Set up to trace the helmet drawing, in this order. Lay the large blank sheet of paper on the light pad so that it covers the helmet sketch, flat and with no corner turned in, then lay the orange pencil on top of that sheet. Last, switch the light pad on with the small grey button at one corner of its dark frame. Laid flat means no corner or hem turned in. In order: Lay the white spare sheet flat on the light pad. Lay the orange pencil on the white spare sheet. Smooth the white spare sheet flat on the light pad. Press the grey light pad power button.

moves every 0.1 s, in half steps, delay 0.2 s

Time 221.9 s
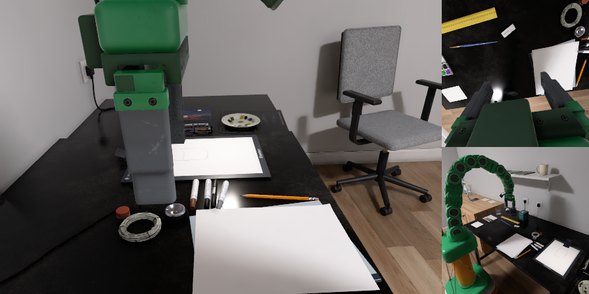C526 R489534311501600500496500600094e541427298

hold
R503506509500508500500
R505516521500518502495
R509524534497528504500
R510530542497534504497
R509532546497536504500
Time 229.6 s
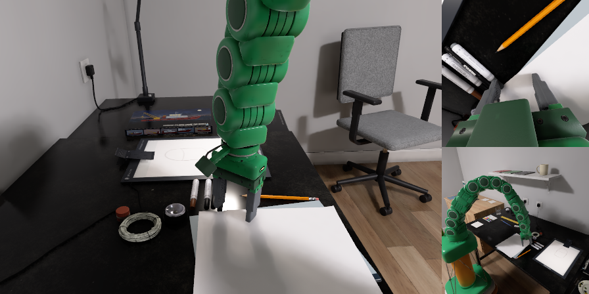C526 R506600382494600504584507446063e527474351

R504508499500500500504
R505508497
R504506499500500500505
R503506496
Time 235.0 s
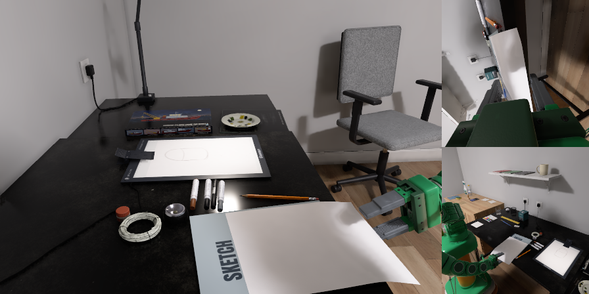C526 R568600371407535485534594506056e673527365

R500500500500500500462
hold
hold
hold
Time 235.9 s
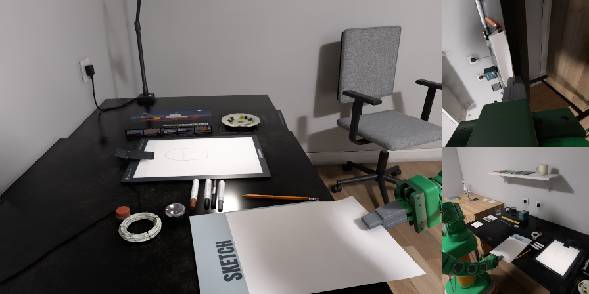C526 R567600371408535485535594506002e673526365

R484434500503498478500
R482436499504500476500
R476438498504502476500
R474438500506500477500
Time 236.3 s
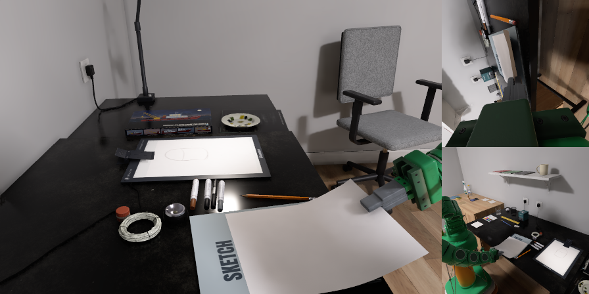C526 R565588370414548485547588508002e667506367

R469438503505500479500
R463436503505500481500
R455432501503500480500
R447428500503500478500
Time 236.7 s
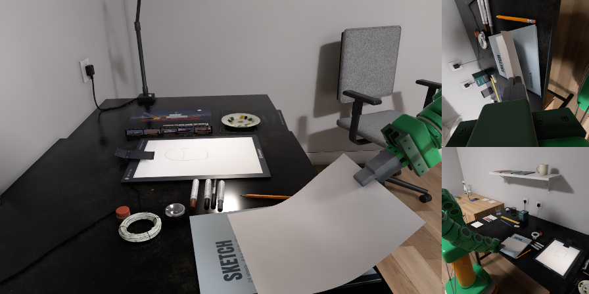C526 R560575370424564487563577511002e651480365

R441424501503500478500
R437422503505500481500
R434422506505500483500
R430420508502500486500
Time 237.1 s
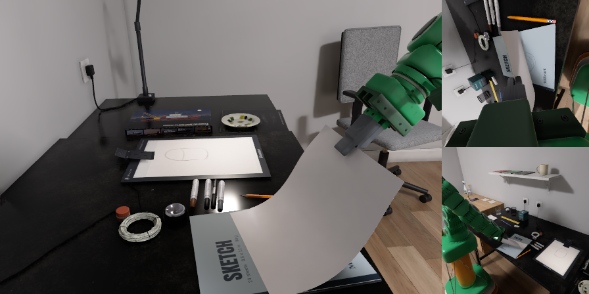C526 R549560371436576489575565512002e626454358

R427422511501500490500
R429426512501500492500
R436432510501498492500
R450446509501498494500
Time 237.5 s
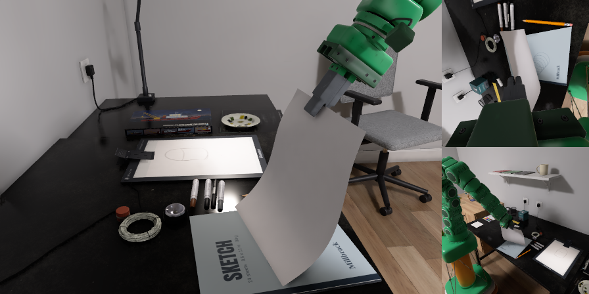C526 R535543372446584491583555514002e602435347

R467466505501500496500
R481482503
R494496499
hold
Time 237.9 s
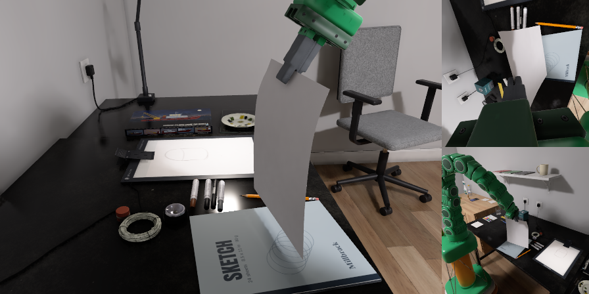C526 R525531374451587492585550514002e588428340

hold
hold
hold
hold
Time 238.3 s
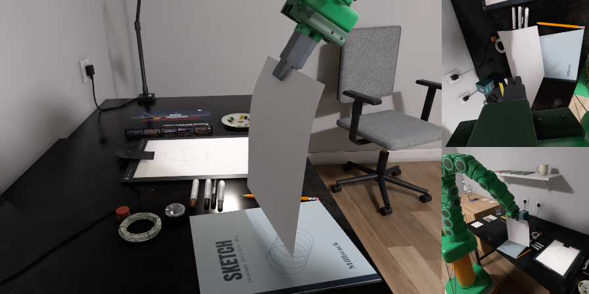C526 R524531374451587492585550514002e588428340

hold
hold
hold
hold
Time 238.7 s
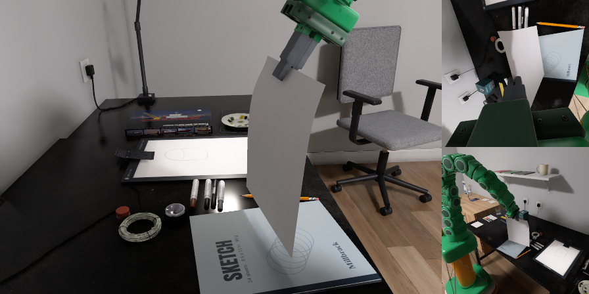C526 R524531374451587492585550514002e588428340

hold
R498500502
R488500514
R471500528500502500500
R452498547500504500500
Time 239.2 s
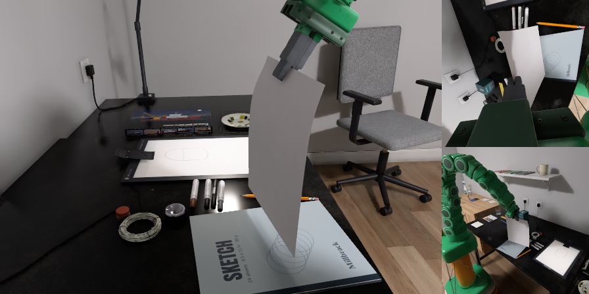C526 R524531374451587491585550514002e588428340

R436498565502504500500
R426500574502506500500
R424498577502506502500
R423500579502506502500
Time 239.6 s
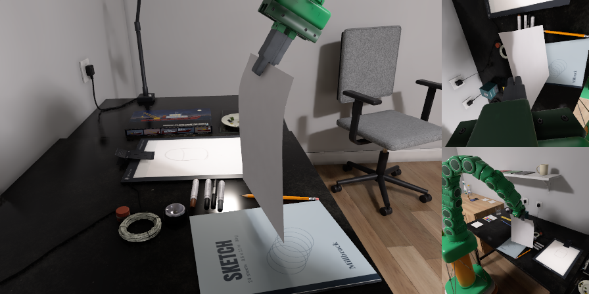C526 R514531384451587492586549513002e578430347

R421498581502506502500
R421500579502508502500
R421498579502508502500
R421498581502506502500
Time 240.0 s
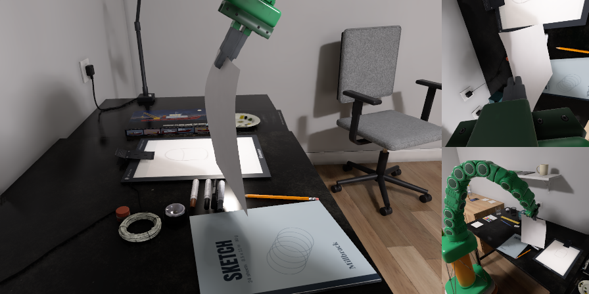C526 R498531400451587494587549510002e564436358

R423498579502506502500
R428500578502508502500
R432500575
R445502573502504502500
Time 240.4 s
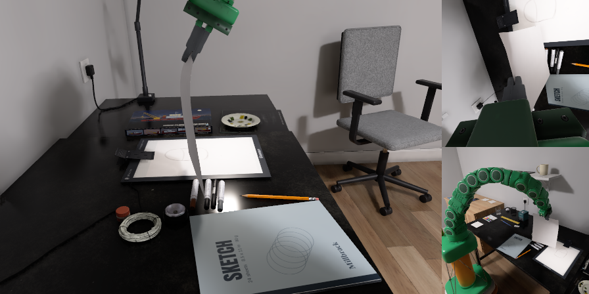C526 R481530417452587496587549506002e552446370

R457508570502504502500
R465506570
R476508563
R487510557500502502500
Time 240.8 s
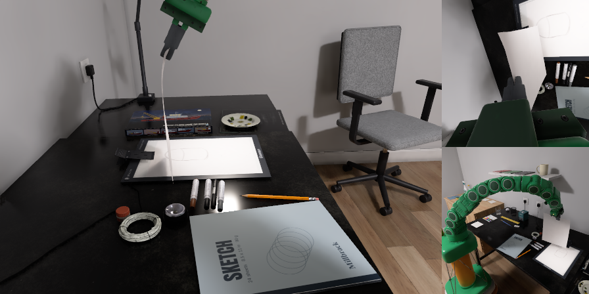C526 R468531432451587497587549504002e544458383

R492508555
R494512552e486562540
R521518550502502502500e506536527
R556532543501500504500
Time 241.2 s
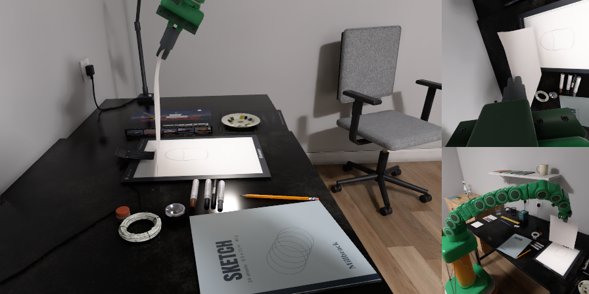C526 R464533444451587498587549503002e541472394

R578534532501500506500
R581540514499500506500e557474498
R577550501499500508500e555482496
R575560499500500510500
